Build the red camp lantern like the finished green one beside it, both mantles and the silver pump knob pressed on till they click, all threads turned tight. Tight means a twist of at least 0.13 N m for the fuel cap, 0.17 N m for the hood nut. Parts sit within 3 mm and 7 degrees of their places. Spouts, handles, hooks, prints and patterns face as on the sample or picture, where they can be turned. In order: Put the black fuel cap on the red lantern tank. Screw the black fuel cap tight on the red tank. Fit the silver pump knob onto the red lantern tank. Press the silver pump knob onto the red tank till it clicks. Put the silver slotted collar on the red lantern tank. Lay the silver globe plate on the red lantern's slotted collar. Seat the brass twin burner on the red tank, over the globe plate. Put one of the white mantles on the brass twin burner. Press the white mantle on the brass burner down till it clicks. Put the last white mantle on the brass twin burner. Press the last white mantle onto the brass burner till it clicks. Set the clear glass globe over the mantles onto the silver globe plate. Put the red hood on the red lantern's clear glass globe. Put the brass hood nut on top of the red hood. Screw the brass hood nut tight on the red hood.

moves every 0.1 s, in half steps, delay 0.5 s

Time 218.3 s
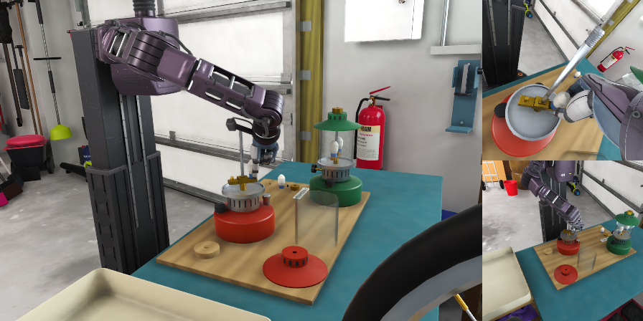C516 R504574477483599500513502599004t513528605i513553605m505538552r492536547l482535543e452501454

Rm500500504r500500502
Rm500499504r500500502l500500501
Rl500500501
Rl500500501
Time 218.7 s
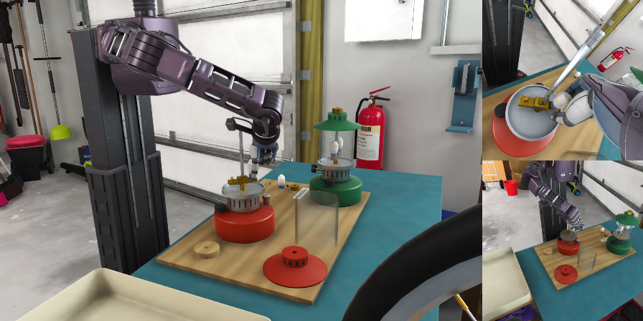C516 R504574477483599500513502599019t513518605i513561605m505537557r492534550l482534545e452501454

Rr500500502l501500502
hold
hold
R501486503
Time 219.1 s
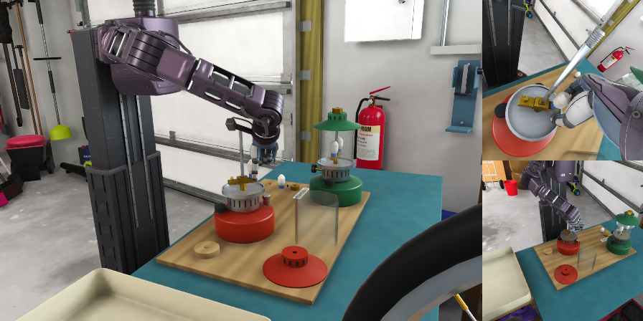C516 R504574477483599500513502599019t513517605i513561605m505536562r492534554l482533548e452501454

R501472503
R501456503
R496450502
R494452494
R492460487
R490478482
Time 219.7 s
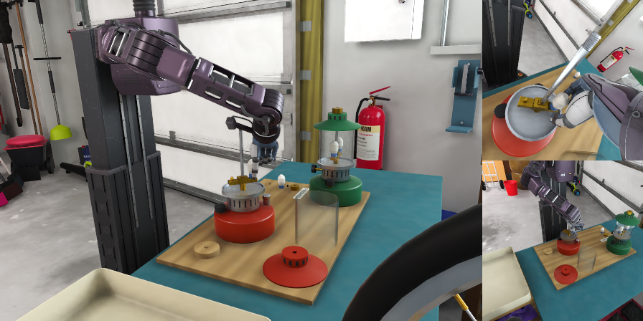C516 R504571477484599500513502599019t513517605i513561605m505536562r492534556l483533550e452499453

R490492482
R493500488
R496500495
hold
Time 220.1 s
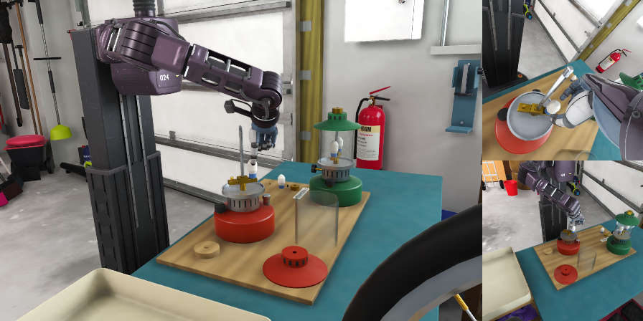C516 R503562475484599500513502599019t513517605i513561605m505536562r492534556l483533550e449495451

hold
R499500502
hold
hold
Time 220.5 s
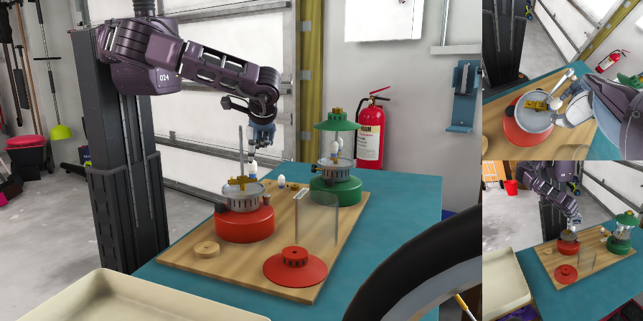C516 R502561473484599500513502599019t513517605i513561605m505536562r492534556l483533550e447495451

hold
R499502502
R499506502
R501510503
R501510503
R499512502e503500502
R497514501i500500501
R497518501
